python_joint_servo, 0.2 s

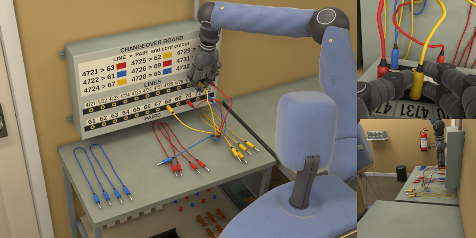R joints 123 28 -131 75 -69 29 41, 954 -315 211, 10 0 -99, -5 100 -1, 6, tips 0 -14 175, 15 14 178, -15 16 178. Torso joints 597. Base. Camera -484 616 1312, 69 -40 -60, -48 -88 3
arm.servo_j([2.139, 0.493, -2.289, 1.315, -1.204, 0.507, 0.713])
arm.gripper.move(0.006)
arm.move_thumb(0.000, -0.014, 0.175)
arm.move_index(0.015, 0.014, 0.178)
arm.move_middle(-0.015, 0.016, 0.178)
torso.move(0.597)
base.move(0.000, 0.000, 0.000)

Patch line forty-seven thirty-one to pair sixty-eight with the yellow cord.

arm.servo_j([2.139, 0.493, -2.288, 1.313, -1.204, 0.506, 0.716])
arm.gripper.move(0.020)
arm.move_thumb(0.000, -0.023, 0.176)
arm.move_index(0.015, 0.022, 0.178)
arm.move_middle(-0.015, 0.022, 0.178)
